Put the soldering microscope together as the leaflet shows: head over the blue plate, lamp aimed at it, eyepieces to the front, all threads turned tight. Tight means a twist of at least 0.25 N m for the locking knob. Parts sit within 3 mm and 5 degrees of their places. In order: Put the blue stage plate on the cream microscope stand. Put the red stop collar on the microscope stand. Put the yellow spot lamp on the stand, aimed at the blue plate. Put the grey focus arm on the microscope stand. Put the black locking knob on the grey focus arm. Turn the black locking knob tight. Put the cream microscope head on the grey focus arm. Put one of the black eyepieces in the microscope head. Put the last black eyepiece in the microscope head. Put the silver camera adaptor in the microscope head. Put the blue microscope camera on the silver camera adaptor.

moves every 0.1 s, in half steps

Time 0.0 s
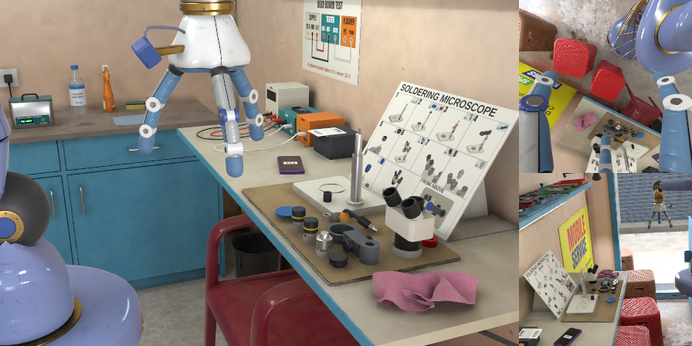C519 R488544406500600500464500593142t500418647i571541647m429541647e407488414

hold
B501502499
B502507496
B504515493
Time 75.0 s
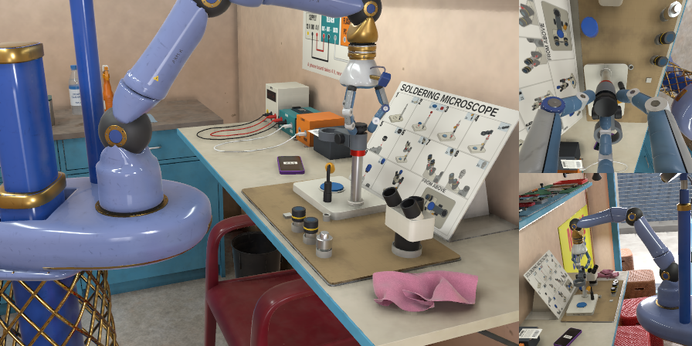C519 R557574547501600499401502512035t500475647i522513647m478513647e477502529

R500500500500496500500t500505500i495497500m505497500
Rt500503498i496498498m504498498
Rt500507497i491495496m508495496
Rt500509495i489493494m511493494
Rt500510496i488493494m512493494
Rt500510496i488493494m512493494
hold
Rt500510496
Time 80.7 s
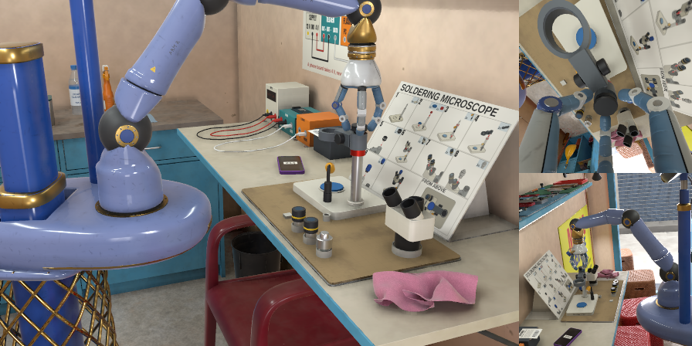C519 R557575547501600499587498451043t500471647i526515647m475514646e475502544

R500500500499384502500
R500500500499386502500
R500500500499386502500
R500498500499386502500
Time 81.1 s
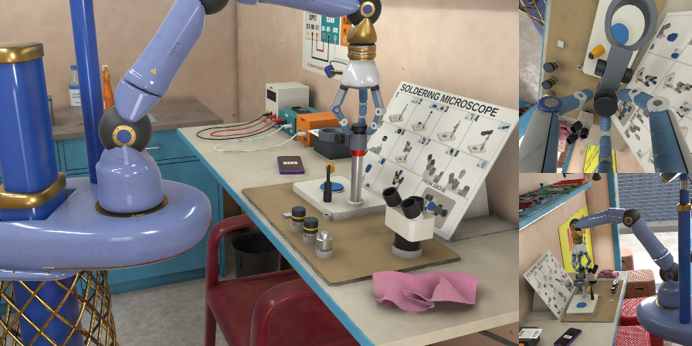C519 R557575547502600499595499531043t500471647i526515647m475514646e475501541

R500498500499384502500
R500500500499384502500
R500500500499386502500e501500491
R500500500497386501500
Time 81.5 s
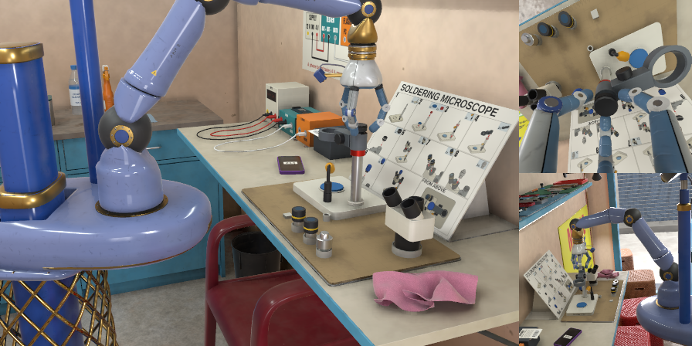C519 R557574547501600499541500591043t500471647i526515647m475514646e475501538

R499500502497384501500
R498500499499384502500
R498500499499386502500
R500500500499386502500
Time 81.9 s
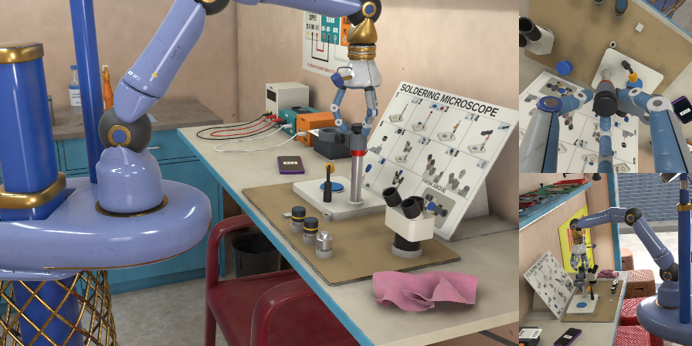C519 R557575547501600499460501592043t500471647i526515647m475514646e476501535

R500500500497386501500
R501500498497384501500
R500500500499384502500
R500500500499392502500t500504500i497498500m502499501
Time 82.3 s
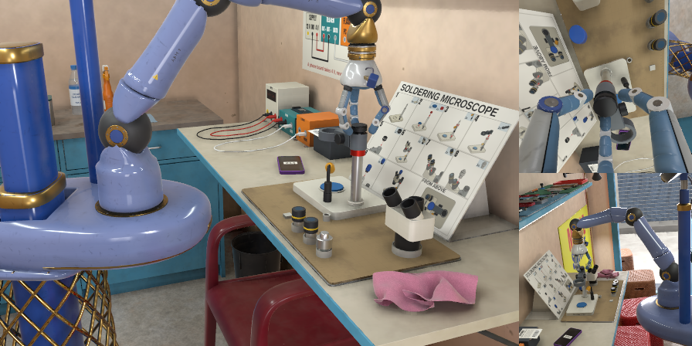C519 R557575547501600499405501532043t500471647i526515647m475514646e476502531

R500500500499432502500t500506500i495497500m504498501
R500498500500474500500t500506500i495497500m504498500
Rt500505500i495497500m505497500
Rt500502499i497498499m503498499
Rt500507497i492495496m509495496
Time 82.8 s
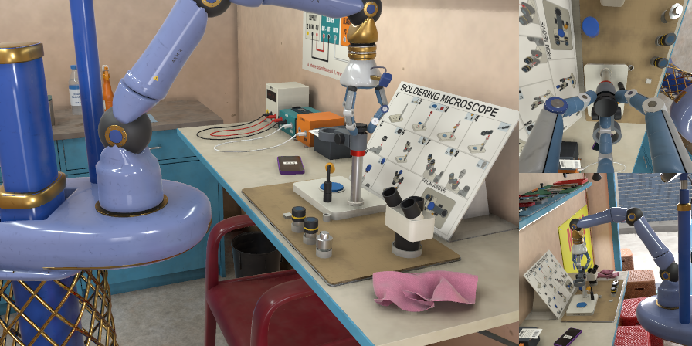C519 R557574547501600499401501512031t500477647i520512647m479512647e477502530

Rt500511495i487492493m514492493
Ri488493494m512493494
hold
Ri487493494m513493494
Rt500511495i487492493
hold
Rm513492493
Rt500511495i486492493m514492493
Rt500512495i486491493m515491493
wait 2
R499496502500546500500t500518491i478487487m522487487
R499496502501590498500t500521489i475485484m525485484
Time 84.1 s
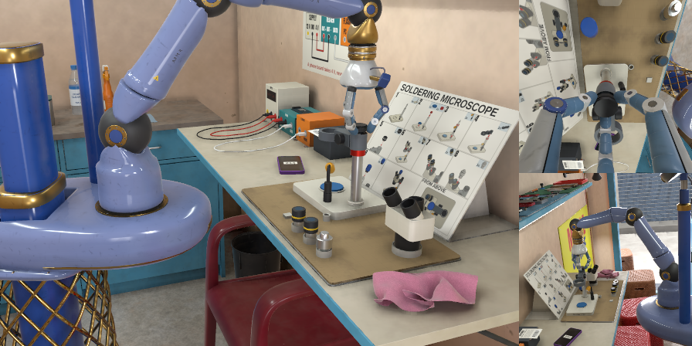C519 R557575547501600499403501524029t500478646i520511646m480512646e477502530

R500498500501612498500i474486484
R498496499501614498500
R500496500501614498500
R500496500501614498500
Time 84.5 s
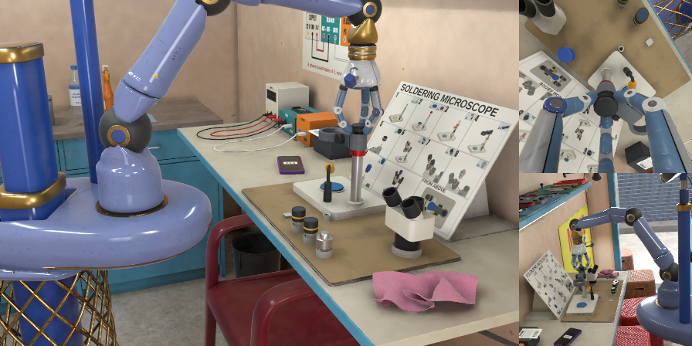C519 R557575547501600499450502587029t500478646i520511646m481512646e476502534

R499496502501614498500
R499496502501614498500
R500496500501614498500i473487484m523483485
R500496500502614497500
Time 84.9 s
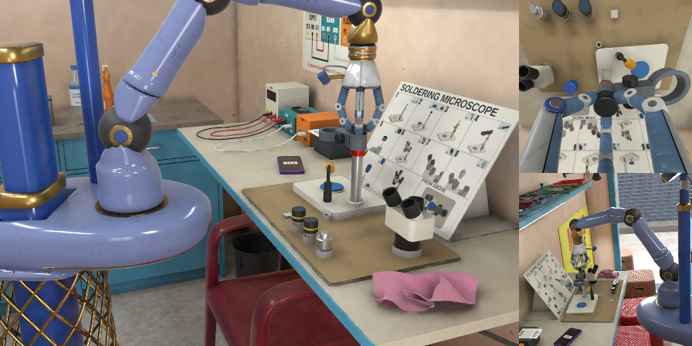C519 R557575547501600499530501595029t500478646i520510646m481512646e476502537

R500496500502612497500
R500496500501612498500
R500496500501614498500
R500496500501614498500
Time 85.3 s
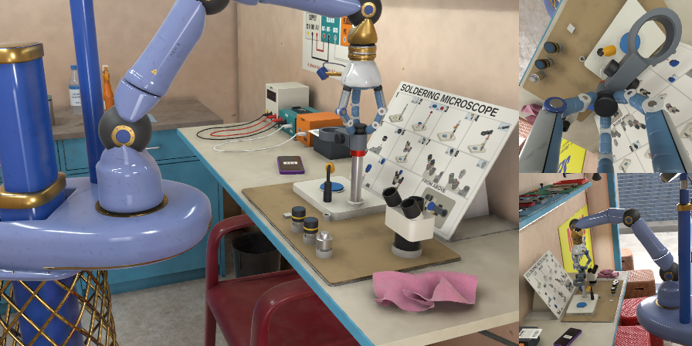C519 R557575547501600499590500544028t500478646i520511646m481511646e475502540

R500496500501614498500
R500496500501614498500e498502522
R500496500502614497500
R500496500502614497500
